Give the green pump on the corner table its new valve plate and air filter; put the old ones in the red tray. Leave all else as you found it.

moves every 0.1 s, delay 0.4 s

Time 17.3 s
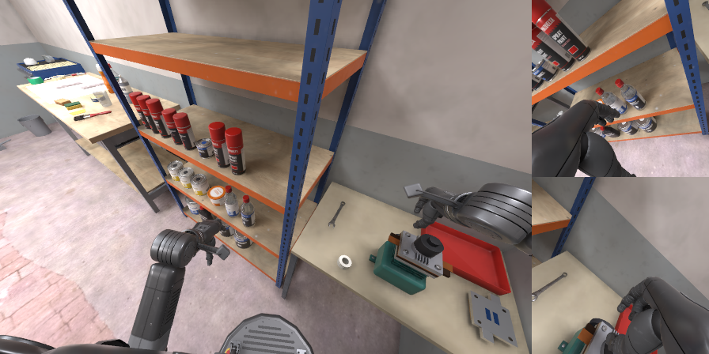C544 R600599317507599510548488587021t515522624i515571625m506544574r490540566l479539560e635567230 L457641316500600500483500401096t515512623i521394624m504394625r487393622l472396602e433632228 E505544

R519503486501509500500e488530482
R521504483500510500500e488526481
R522504481499510499500e489521480
R522505481499509499500e489517480
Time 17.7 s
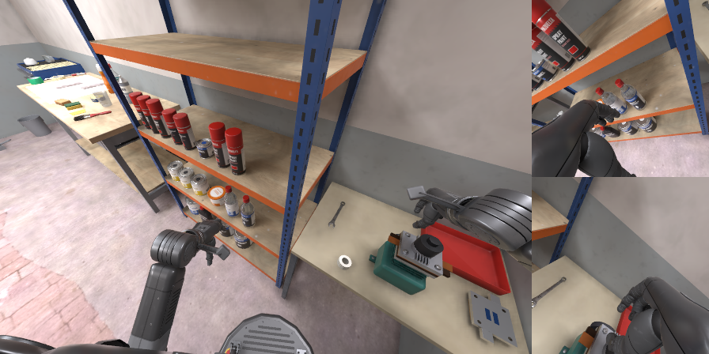C544 R602600315506599513552485584021t515522624i515571625m506544574r490540566l479539560e631580226 L457641316500600500483500401096t515512623i521394624m504394625r487393622l472396602e433632228 E505544

R519504482499508499500e490514482
R516504484498507499500
R512502488498506499500
R507501493
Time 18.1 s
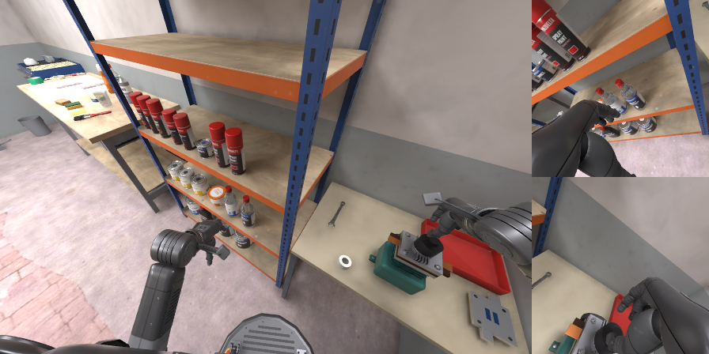C544 R612602307508599513563485576021t515522624i515571625m506544574r490540566l479539560e626589218 L457641316500600500483500401096t515512623i521394624m504394625r487393622l472396602e433632228 E505544

hold
R500500500
hold
hold
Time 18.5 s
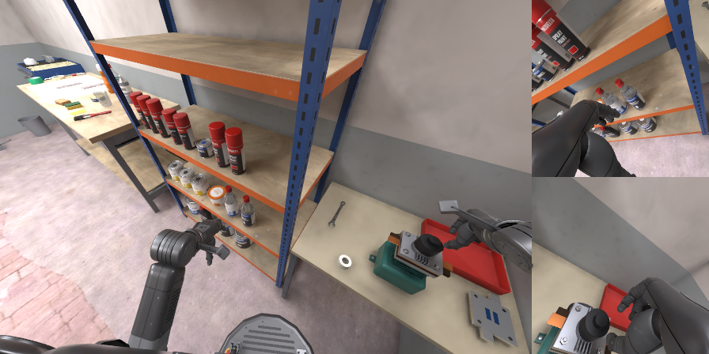C544 R617603302509599510569486571021t515522624i515571625m506544574r490540566l479539560e624592214 L457641317500600500483500401096t515512623i521394624m504394625r487393622l472396602e433632229 E505544

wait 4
R500499501
hold
hold
hold
E496500
E480501
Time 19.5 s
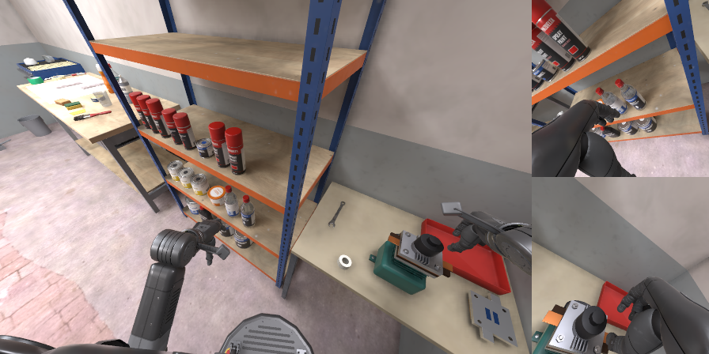C544 R618603302510599510569486571021t515522624i515571625m506544574r490540566l479539560e624592213 L457641317500600500483500401096t515512623i521394624m504394625r487393622l472396602e433632229 E505544

E451503
E416505
E384506
E362508
E352508
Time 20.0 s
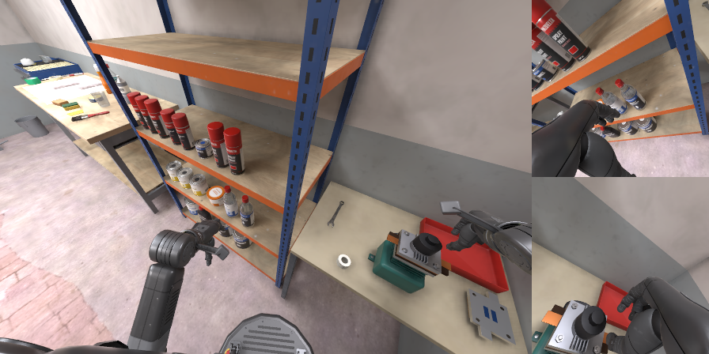C544 R613603309509599511564486576021t515522624i515571625m506544574r490540566l479539560e624592222 L451641314500600500489500401096t515512623i521394624m504394625r487393622l472396602e434632224 E502544

E354508
E371507
R498499500 E399506
E435504
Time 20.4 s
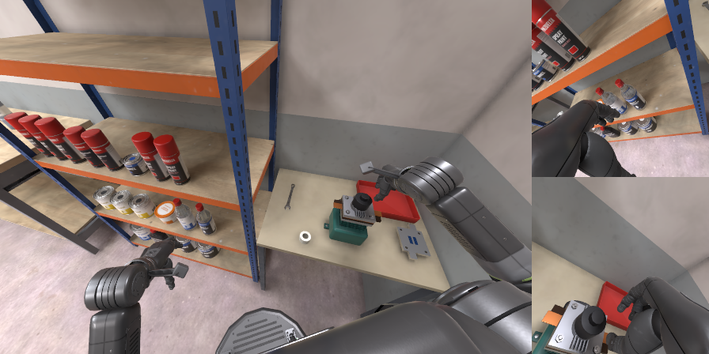C545 R567602350504599513526486596021t515522624i515571625m506544574r490540566l479539560e615591276 L419640285500600500533500405096t515512623i521394624m504394625r487393622l472396602e441631197 E477545

hold
hold
hold
hold
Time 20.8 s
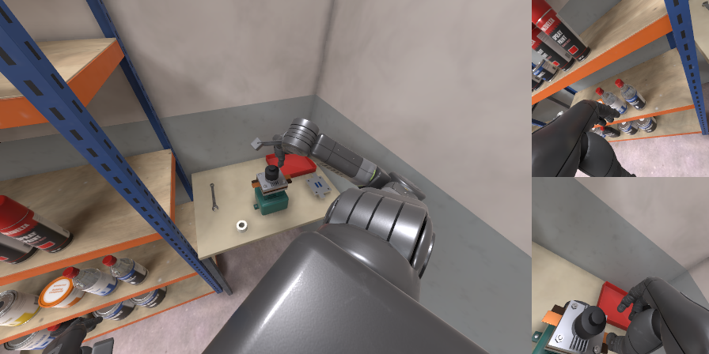C547 R497602369496599513474486596021t515522624i515571625m506544574r490540566l479539560e575591328 L401640238500600500576500435096t515512623i521394624m504394625r487393622l472396602e464630173 E446547

hold
hold
hold
Re493512495
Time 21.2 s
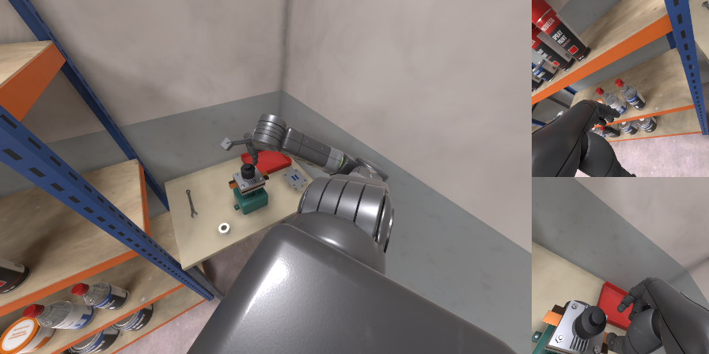C547 R486601368495599513467486593021t515522624i515571625m506544574r490540566l479539560e567591334 L400640230500600500580500441096t515512623i521394624m504394625r487393622l472396602e469630170 E442547

Re483528489
Re474538485
Re470539484
Re468537483
Re465534482
Re463531481
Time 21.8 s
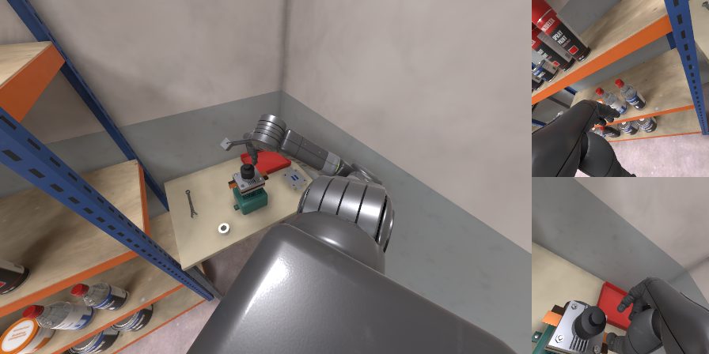C547 R486601368495599513467486593021t515522624i515571625m506544574r490540566l479539560e562599331 L400640230500600500580500441096t515512623i521394624m504394625r487393622l472396602e469630170 E442547

Re464526483
hold
Re489507495
hold
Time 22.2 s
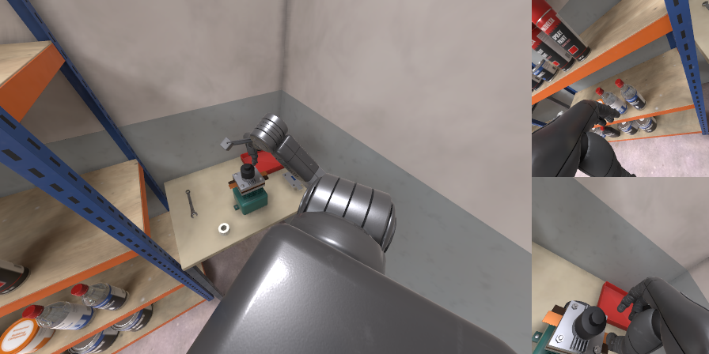C547 R486602368495599513467486593021t515522624i515571625m506544574r490540566l479539560e549613324 L400640230500600500580500441096t515512623i521394624m504394625r487393622l472396602e469630170 E442547

hold
hold
R498500500499501500500
R494504502497502499500
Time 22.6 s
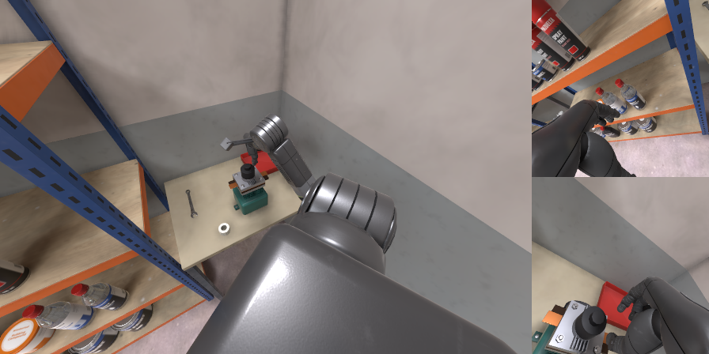C547 R486601368495599513467486593021t515522624i515571625m506544574r490540566l479539560e542617321 L400640230500600500580500441096t515512623i521394624m504394625r487393622l472396602e469630170 E442547

R490508505494503498500
R486512508492504497500
R485513509490505497500
R487514507493504498500
R492512504496502499500
